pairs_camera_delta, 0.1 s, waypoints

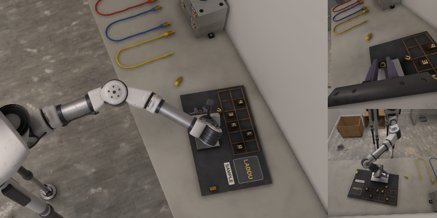R 145 6 1645, -8 -37 93, 99 -11 4, 23. Camera 2444, -1 -41 -91

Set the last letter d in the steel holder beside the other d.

position x=+12 y=+34 z=-7 rotation rx=+0.0 ry=-1.0 rz=-2.2 grip=-12
